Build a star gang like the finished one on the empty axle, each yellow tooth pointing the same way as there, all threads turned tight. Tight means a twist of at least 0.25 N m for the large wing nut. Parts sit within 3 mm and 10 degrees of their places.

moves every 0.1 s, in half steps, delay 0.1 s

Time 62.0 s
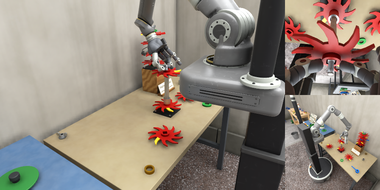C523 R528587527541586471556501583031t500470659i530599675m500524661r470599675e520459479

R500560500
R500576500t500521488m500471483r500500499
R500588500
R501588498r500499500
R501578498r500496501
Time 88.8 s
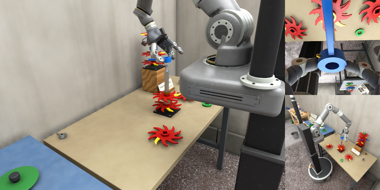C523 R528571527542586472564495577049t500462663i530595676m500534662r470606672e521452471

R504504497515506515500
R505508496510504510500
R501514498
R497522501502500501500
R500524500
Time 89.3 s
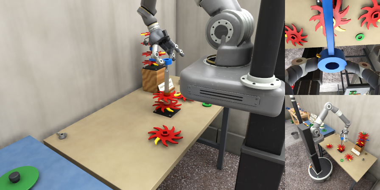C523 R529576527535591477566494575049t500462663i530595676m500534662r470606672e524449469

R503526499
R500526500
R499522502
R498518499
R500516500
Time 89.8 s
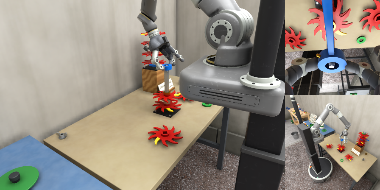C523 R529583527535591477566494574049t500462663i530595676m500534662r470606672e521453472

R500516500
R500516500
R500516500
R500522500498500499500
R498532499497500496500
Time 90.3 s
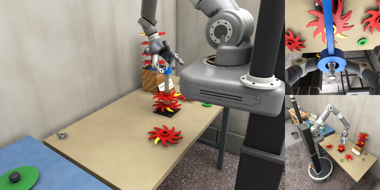C523 R529588527535590476566494575048t500462663i530595676m500534662r470606672e519456475

R498550499497500494500
R499562502495500493500
R499574502496500495500e478556541
R499580502
R501564503
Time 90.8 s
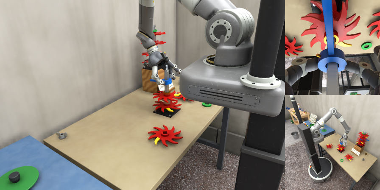C523 R529607527540587472566494575048t500462663i530595676m500534662r470606672e512470484

R500540500
R500522500
R499514502
R499508502
R500506500
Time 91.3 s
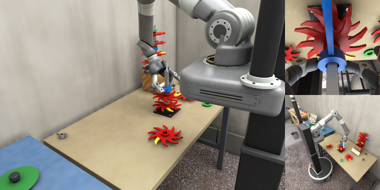C523 R529614527540588473566494575048t500462663i530595676m500534662r470606672e511475486

hold
R500500500
hold
hold
Rt500509496m500489497
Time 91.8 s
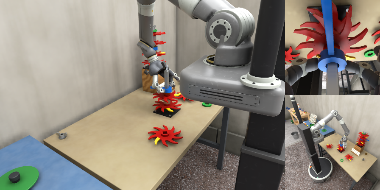C523 R529615527539588473566493575048t500462663i530595676m500534662r470606672e511475487

R500498500t500500501m500499500r500501500
R500496500t500499501m500501503
R499492502t500497505m500502505
R497484505t500497506m500502507r500500501
R491476509m500502505r500500501
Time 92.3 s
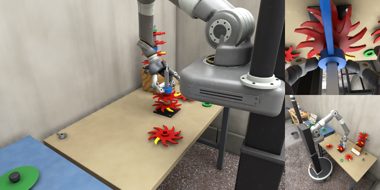C523 R529613527539588473566493575056t500458667i530595676m500537668r470607671e511474486

R479462518i500510495m500502503r500505497
R468446526498502499500t500500499i500517491m500502501r500507495
R467432528498516499500i500517490r500510493
R470422527498532499500t500499498i500516489m500502500r500510492
R478418520497544501500t500499499i500513490r500509493
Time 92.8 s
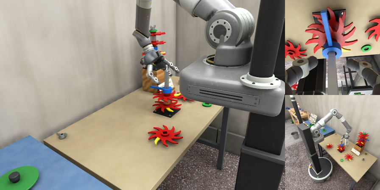C523 R521597533536588468575493566060t500457669i530613666m500540670r470616664e513470484

R486420513497550501500r500508493
R491426509497552501500i500506495r500508493
R493428505497554501500i500504497r500505496
R495432504497556501500r500504496
R496434503497556501500
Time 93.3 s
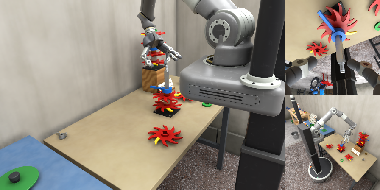C523 R517576536515588454598495522062t500456668i530625657m500541670r470623658e521463484

R498436499497554501500
R498436499499554502500
R499436497499556502500
R500434496497554501500
R498434495497554501500
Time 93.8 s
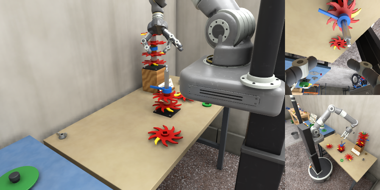C523 R516558535488587452595496468062t500456668i530625657m500541670r470625657e528454479

R497436494499554502500
R493442487499552502500
R487458482499552502500
R480506482499550502500
R475550487499544502500e492494482
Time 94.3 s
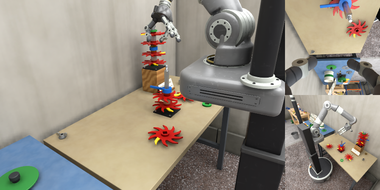C523 R513547532465587465567497426062t500456668i530625657m500541670r470625656e532444468

R470562493500534500500
R469550495500524500500
R474532493502514501500
R485520494
R495510497
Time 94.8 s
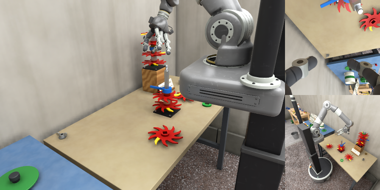C523 R505559530458586473550497414062t500456668i530625657m500541670r470625656e528445467

hold
hold
hold
B500500498
B500500493
B500500485
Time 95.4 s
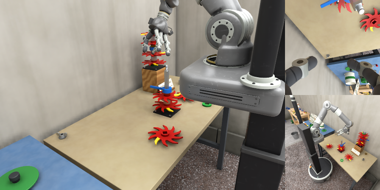C523 R506559531458587473550497413062t500456668i530625657m500541670r470625656e528445467

B500500477
B500500470
B500500463
B500500456
R502500501 B500500450
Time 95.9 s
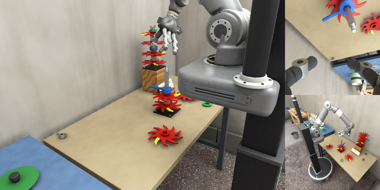C523 R521559539455587478539497408062t500456668i530625657m500541670r470625656e535445473

B500500444
B500500439
B500500434
R502500500 B500500430
B500500426
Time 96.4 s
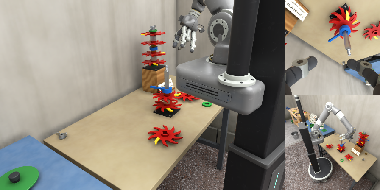C523 R553559550451587490515497401062t500456668i530625657m500541670r470625656e550446483

B500500423
B500500421
B500500420
B500500419
B500500419
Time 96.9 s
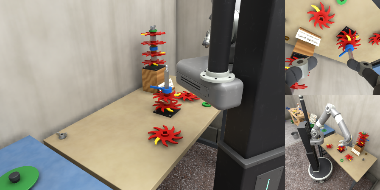C523 R595559552450586505484497401062t500456668i530625657m500541670r470625656e572446489

B500500419
B500500421
B500500423
B500500426
B500500430
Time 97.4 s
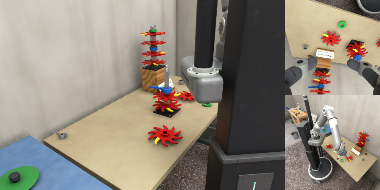C523 R636559541454586520455497411062t500456668i530625657m500541670r470625656e594446488

B500500434
B500500439
B500500444
B500500450
R498498501 B500500456
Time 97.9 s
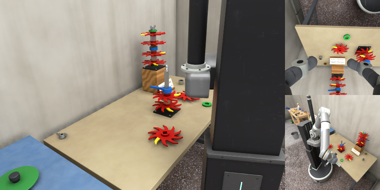C523 R663559525460586530436497423062t500456668i530625657m500541670r470625656e610446482

B500500463
R499500501 B500500470
B500500477
B500500485
R499500501 B500500493
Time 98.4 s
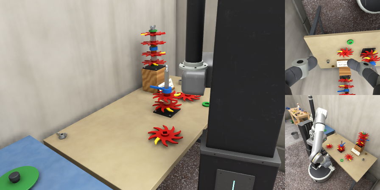C523 R674559515463586534428497430062t500456668i530625657m500541670r470625656e617446479

B503500498
B512500500
B524500501
B536500501
B545500501
